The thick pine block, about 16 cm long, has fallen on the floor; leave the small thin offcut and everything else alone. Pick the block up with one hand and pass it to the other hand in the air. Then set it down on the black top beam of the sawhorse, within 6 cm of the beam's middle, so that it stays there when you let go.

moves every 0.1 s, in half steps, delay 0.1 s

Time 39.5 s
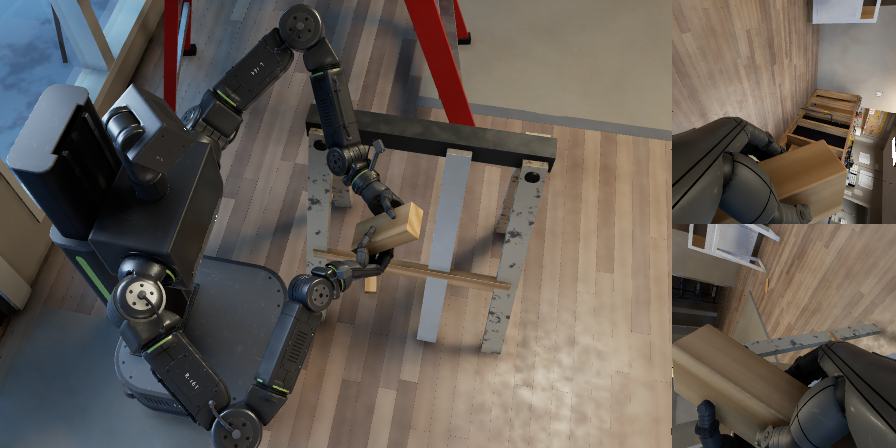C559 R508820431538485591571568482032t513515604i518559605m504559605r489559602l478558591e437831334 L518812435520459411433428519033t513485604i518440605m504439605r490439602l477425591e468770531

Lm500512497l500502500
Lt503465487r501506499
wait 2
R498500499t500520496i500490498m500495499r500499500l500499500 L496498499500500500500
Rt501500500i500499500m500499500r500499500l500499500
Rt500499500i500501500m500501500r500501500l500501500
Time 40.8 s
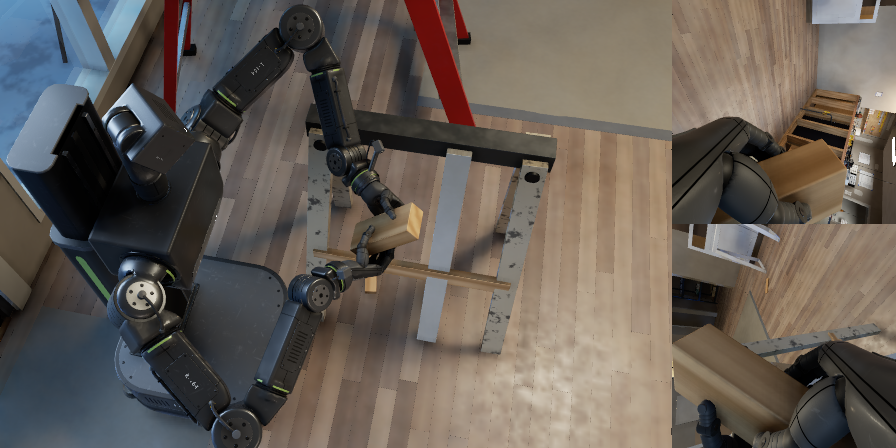C559 R508820431538485591571568482042t513510604i518564606m504564605r489564602l478563592e437831334 L518812435520459411433428519032t513484604i517440605m503439605r490439602l477427592e468770531

Rt500486500i500519500m500518500r500518500l499515496
Rt500487499i500522497m500516500r500516500l500512495 Lm501512496r500506499l499503501
Ri500518496l500509496
hold
Ri500502499
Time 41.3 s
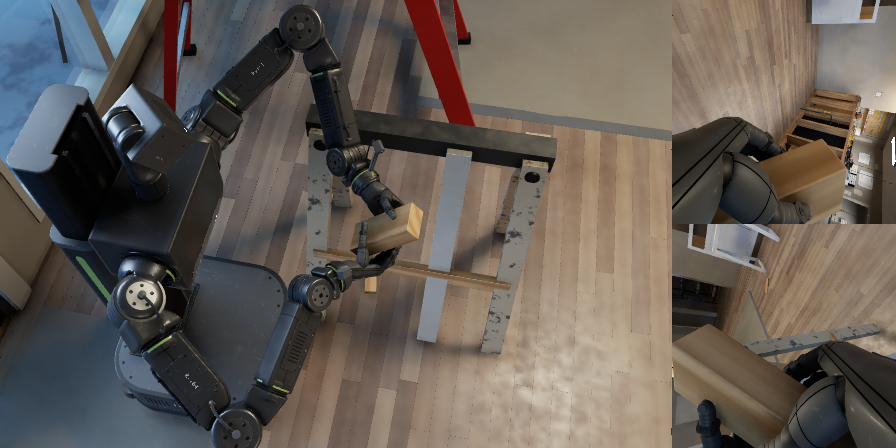C559 R508820431538485591571568482081t513490603i517588604m504588606r489589602l477586587e437831334 L518812435520459411433428519032t513484604i517440605m503439605r489439602l477428592e468770531

Ri500498501
hold
hold
Lt502465487l500499500
R493498489 L502498507
R488500473 L506498521
